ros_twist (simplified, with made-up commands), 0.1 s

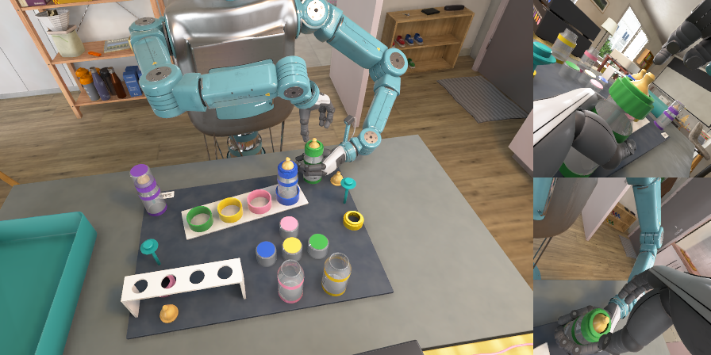R 417 139 191, 6 3 -100, -55 83 -1, 63, tips 15 8 125, 21 86 125, 4 86 125. L 405 99 69, -44 -89 -15, -90 44 0, 4, tips 15 -32 121, 21 -57 121, 5 -47 121. Base. Camera 1061 -136 734, -68 14 -72, 25 97 -5

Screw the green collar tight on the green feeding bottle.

right_twist: {linear: {x: 0.008, y: 0.003, z: 0.011}, angular: {x: -0.08, y: 0.19, z: 0.12}}
right_gripper: {position: 0.063}
right_thumb: {thumb_x: 0.000, thumb_y: 0.000, thumb_z: 0.000}
right_index: {index_x: 0.000, index_y: 0.000, index_z: 0.000}
right_middle: {middle_x: 0.000, middle_y: 0.000, middle_z: 0.000}
left_twist: {linear: {x: 0.000, y: 0.000, z: 0.000}, angular: {x: 0.00, y: 0.00, z: 0.00}}
left_gripper: {position: 0.000}
left_thumb: {thumb_x: 0.000, thumb_y: 0.000, thumb_z: 0.000}
left_index: {index_x: 0.000, index_y: 0.000, index_z: 0.000}
left_middle: {middle_x: 0.000, middle_y: 0.000, middle_z: 0.000}
cmd_vel: {linear: {x: 0.000, y: 0.000}, angular: {z: 0.00}}
